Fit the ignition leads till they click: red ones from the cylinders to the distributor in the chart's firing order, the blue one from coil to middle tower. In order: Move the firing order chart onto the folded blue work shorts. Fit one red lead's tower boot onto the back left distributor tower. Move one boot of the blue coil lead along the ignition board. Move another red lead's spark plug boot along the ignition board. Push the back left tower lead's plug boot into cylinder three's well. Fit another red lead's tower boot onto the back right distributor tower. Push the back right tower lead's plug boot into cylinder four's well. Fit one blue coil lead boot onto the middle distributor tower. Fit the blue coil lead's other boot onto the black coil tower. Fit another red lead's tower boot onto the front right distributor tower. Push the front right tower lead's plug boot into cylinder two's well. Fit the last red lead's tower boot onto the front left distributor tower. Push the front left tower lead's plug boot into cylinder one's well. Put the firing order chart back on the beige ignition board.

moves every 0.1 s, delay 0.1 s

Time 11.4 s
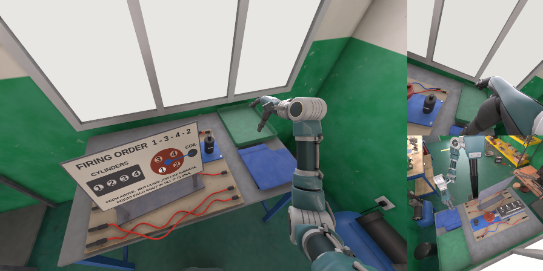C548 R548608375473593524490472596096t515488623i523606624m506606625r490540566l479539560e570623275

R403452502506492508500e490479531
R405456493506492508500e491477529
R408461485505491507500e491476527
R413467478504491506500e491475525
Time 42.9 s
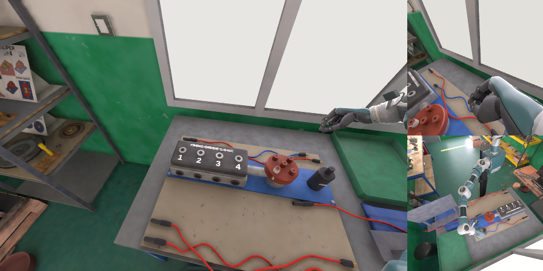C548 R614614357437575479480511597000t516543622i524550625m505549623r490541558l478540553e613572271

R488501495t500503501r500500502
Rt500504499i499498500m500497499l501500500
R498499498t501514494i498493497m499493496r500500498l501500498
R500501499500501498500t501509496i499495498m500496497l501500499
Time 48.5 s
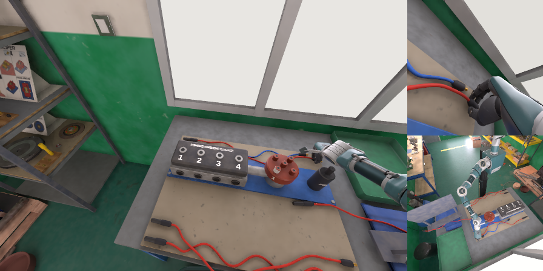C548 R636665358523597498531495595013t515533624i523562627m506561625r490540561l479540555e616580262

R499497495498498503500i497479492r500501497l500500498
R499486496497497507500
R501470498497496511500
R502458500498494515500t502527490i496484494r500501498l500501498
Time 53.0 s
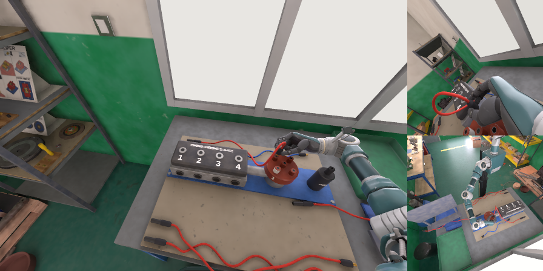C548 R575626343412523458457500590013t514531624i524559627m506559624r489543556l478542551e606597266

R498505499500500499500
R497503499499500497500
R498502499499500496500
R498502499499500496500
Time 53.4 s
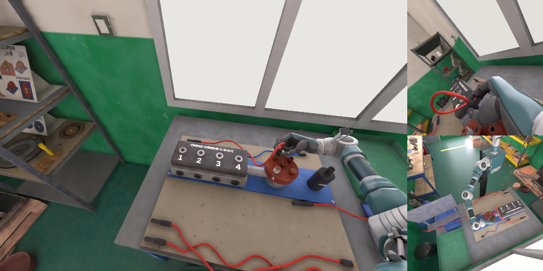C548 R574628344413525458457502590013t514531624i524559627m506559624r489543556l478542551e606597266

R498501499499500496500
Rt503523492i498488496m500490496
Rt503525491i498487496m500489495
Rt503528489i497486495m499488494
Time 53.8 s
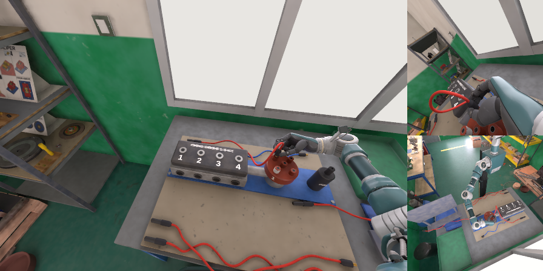C548 R574629344414528458457505590013t515531624i525559627m506559625r489543556l478542551e606596266

Rm499487494
R499501498t503531487i496484494m499486493
R499506497
R499510496
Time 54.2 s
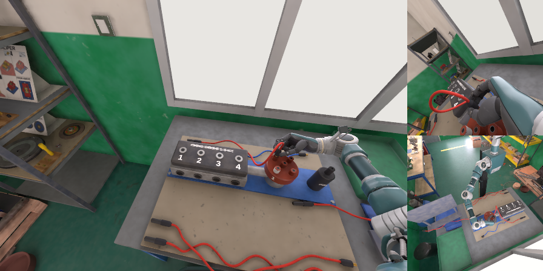C548 R574629344414528458457505590012t515532624i525559627m506559624r489543556l478542551e606596266

R498513496
R499514496
R499512496
hold
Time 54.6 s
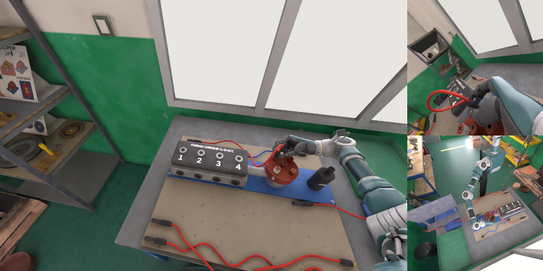C548 R574632344413527458457503590012t516532624i525559627m506559624r489543556l478542551e605598267

Rt503531487i495481492m499487494
hold
R498506497
R498500498
R498497498
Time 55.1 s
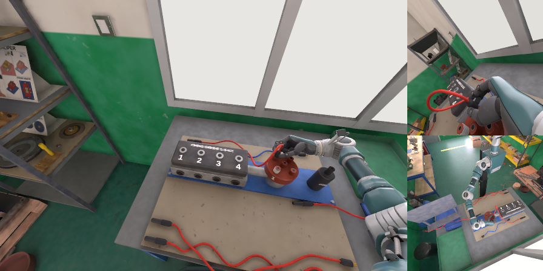C548 R574632344413528458457504590012t516532624i525559627m506559624r489543556l478542551e605598267

R499499498
R499501498
hold
hold
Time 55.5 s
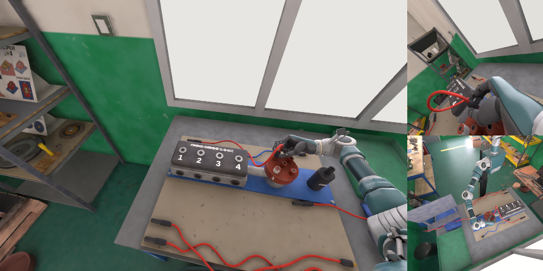C548 R574631344414528458457505590012t515532624i525559627m505559624r489543556l478542551e605597266

Rt503521492i497488495m500491496
Rt501505499i499497499m500498499
R500500498t500499500i500501500m500501500
R500499499t500499500i500501500m500501500
R504496501t500498500i500501500m500501500
R508492503t500498500i500502500m500502500
R511488504t500494500i500509499m500507500r500499502l500499501
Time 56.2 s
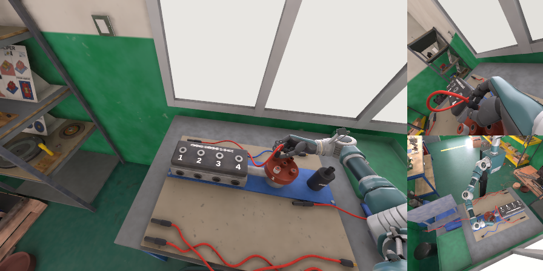C548 R576631344414528458457505590017t515529625i525561627m506562625r489543556l478542551e605596268

R512485505t500494500i499510499m500509501r501496504l501498505
R516480507t500496500i499507499m500506501r500499505l500499504
R520476509r500499503l501498504
R522478511501501497500r500501504l501499504
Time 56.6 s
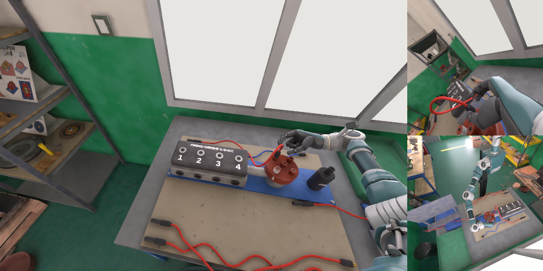C548 R581625347414528458457505590031t515524625i524570626m506570625r490541560l478540554e604594271

R522483511501502493500i500499500l501499504
R522490511503503488500r500501503
R521496510504504484500r500500502
R520500510505505481500
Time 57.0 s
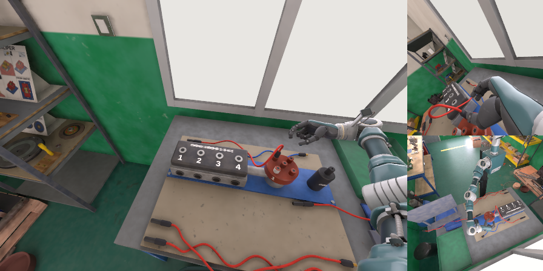C548 R591619352416537461460507592032t515523625i524570626m506570626r490541564l479539559e603586279

R521502509505505481500r500499501
R520504509505505481500r500499501
R517506509505505481500
R516508508505505481500e508492492
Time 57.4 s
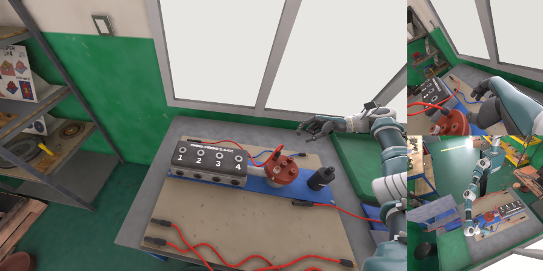C548 R601621357426560469469510595032t515523625i524570626m506570626r490541565l479539559e605581279

R514511506505505481500e510494490
R513513505505505482500
R511516503505505482500
R509519502505505481500
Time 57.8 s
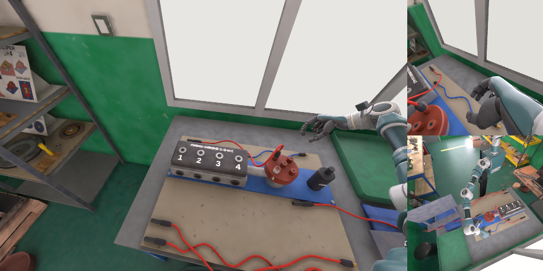C548 R608626361443580478479511597032t515523625i524570626m506570626r490540566l479539559e609579274

R508521501505505481500
R507522501506504482500
R507523501505504482500
R506524502505505481500
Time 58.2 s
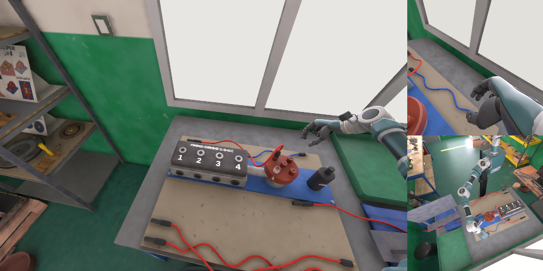C548 R614636363466593488488509599032t515523625i524570626m506570626r490540566l479539559e613579267

R507524501505505481500
R506524501505505482500
R506524501505505482500
R506523501505505482500
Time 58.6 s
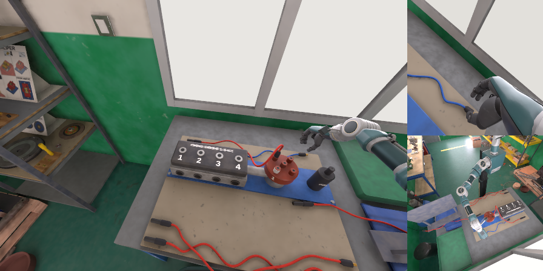C548 R618647364491599495497504600032t515523625i524570626m506570626r490540566l479539559e615580262

R505521501505504484500
R503515500504503488500e498504503
R501510500502502492500e498502503
R501504499
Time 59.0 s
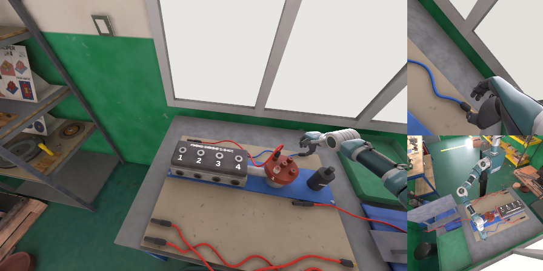C548 R621656365513599501503498600032t515523625i524570626m506570626r490540566l479539559e615582262

hold
R499499499500500499500
R499499499
hold
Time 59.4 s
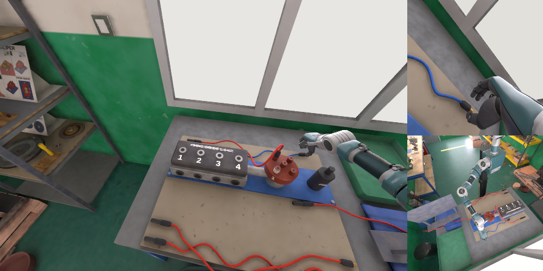C548 R622657365517599502504498600032t515523625i524570626m506570626r490540566l479539559e614581262

hold
R498505499
R497512500500499499500
R497515500
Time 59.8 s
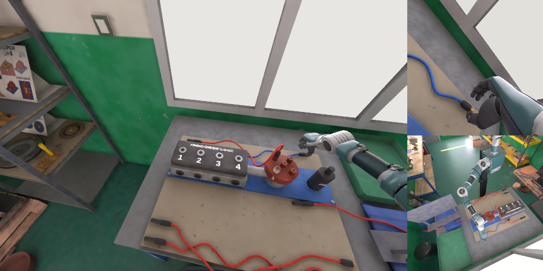C548 R622659366517599502504498600032t515523625i524570626m506570626r490540566l479539559e614582263

R498513499
R499511499
R499509499
R498505499
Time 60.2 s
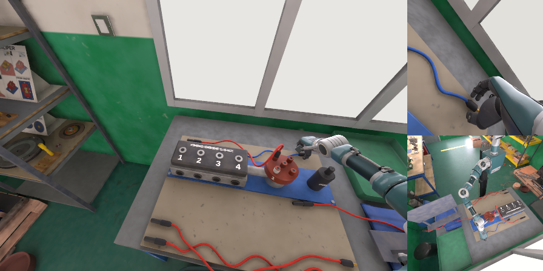C548 R622664366518598502503498600032t515523625i524570626m506570626r490540566l479539559e612585264

hold
hold
R499500499t500506500i500494500m500494500
R499501499
R499502498t500506500i500494500m500494500
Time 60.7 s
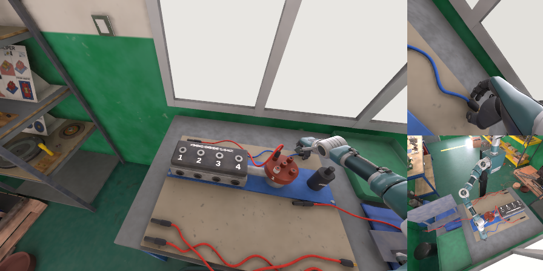C548 R622665366518598502503498600029t515524625i524569626m506569626r490540566l479539559e612586265

Rt500505500i500492500m501494500
Rt500505500i500492499m501494500
R498503497t500500499i500490499m500494500
Rt500499499i500489498m500499499
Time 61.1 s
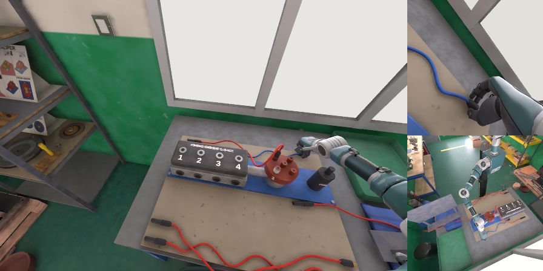C548 R622665367517598503503497600018t515530625i524565627m507561626r490540566l479539559e612586265

hold
R498502496i499491499
R498501496i499496499m500498500
R499500496t501512497i498492497m499494498r500500499l500501499
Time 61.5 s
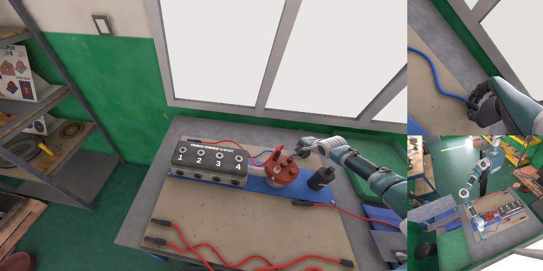C548 R622665367517598503503497600017t515528624i525559627m507561625r490540566l479539559e612586265

R499497497t502522493i497487494m499489495r500500497l500500498
R499488497500500499500t503528490i497485494m499488494l501500497
R498478499t503520494i498490496m500492496r500500497l501501497
R498470498501500500500t503519494r500500497l501501497
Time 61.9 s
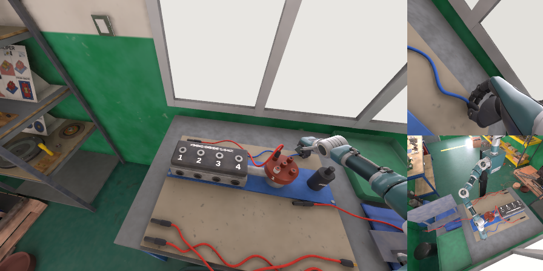C548 R622664366518598502503498600013t514530624i524557626m506558625r490540563l479539557e613585264

R497465498501499500500r500500497
R497456497502499500500m499493497r500500497l500500498
R496449497502498500500
R496444497503498501500t502520494i497489496m499492497r500501497l500500498
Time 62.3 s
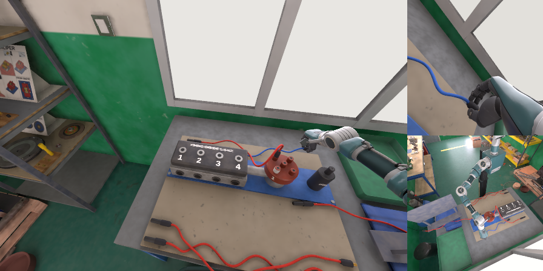C548 R621649366518598504502496600013t515530624i525558626m507558625r490540560l479540554e616579260

R496444497503498501500t502518494l500501498
R496445496503498500500t502521493i497488496m499491496
R496445496503497500500t502518494i498489496m500492496r499501499l500501499
R496445497503497501500l500501499e504484494
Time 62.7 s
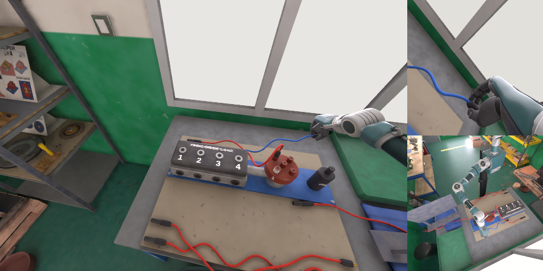C548 R620626365518598509499491600013t515530624i524558626m506558625r490541557l479541552e620571254

R496444497503498501500r500501499e503485496
R496444497503498500500e502488498
R496445496502498500500e501491500
R496445496503498501500e501491501
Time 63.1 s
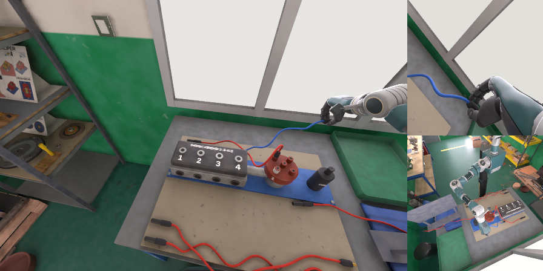C548 R619604364517598514495487599013t514530624i524558626m507558625r490542556l478542551e621565252

R496445497503498501500e500492503
R496445497503498500500
R495444497503498500500
R496445497503498500500
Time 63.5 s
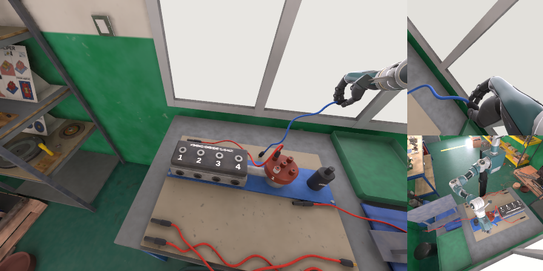C548 R618580364516597518493483598013t514530624i524558626m507558625r490542556l478542551e621561253

R496445496503497500500
R496445496503497501500
R496445496503498501500
R496446497503498500500t502520494r499501500
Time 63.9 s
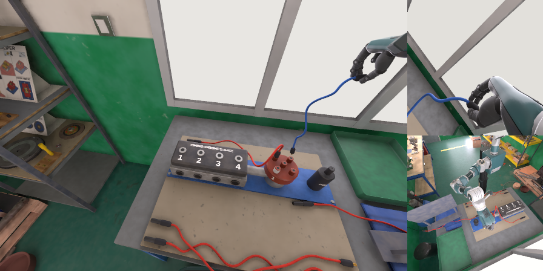C548 R617558363515596523489478597013t514530624i524558626m507558625r490542556l478542551e620558258

R496450497t503523492i497488495m499491496e491484520
R496461497502499500500t503525491i497487495m499490496
R497474497t503526490i497486494m499489495
R498487498t502519494i498490496m499493497
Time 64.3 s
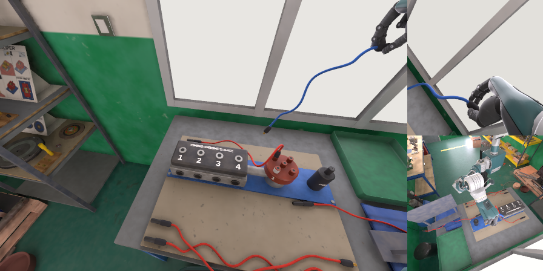C548 R615537362514595527487475596013t514530624i524558626m507558625r490543556l478542551e617552266

hold
hold
hold
hold
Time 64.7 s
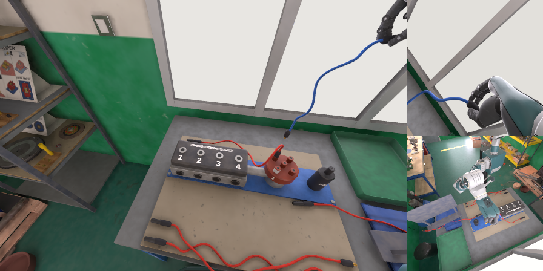C548 R615534362514595527486475596013t514530624i524558626m506558625r490543556l478542551e616551268

hold
hold
hold
hold
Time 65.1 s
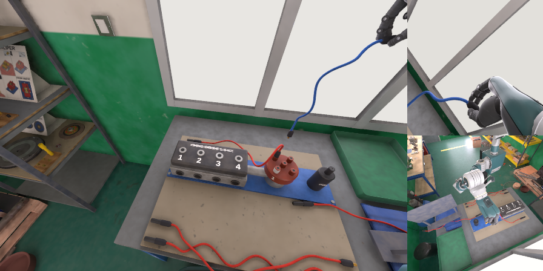C548 R615534362514595527486475596013t514530624i524558626m506558625r490543556l478542551e616551268

hold
hold
hold
hold
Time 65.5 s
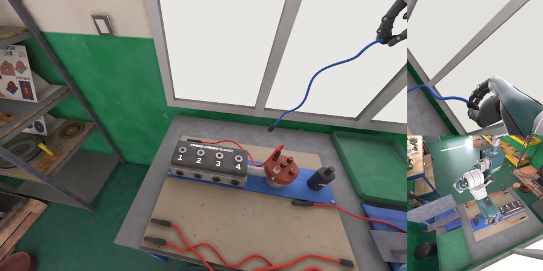C548 R615534362514595527486475596013t514530624i524558626m506558625r490543556l478542551e616551268

hold
hold
hold
hold
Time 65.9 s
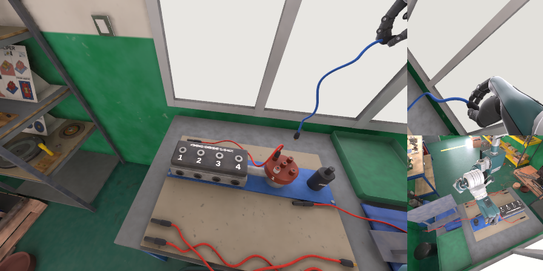C548 R615534362514595527486475596013t514530624i524558626m506558625r490543556l478542551e616551268

hold
hold
hold
hold
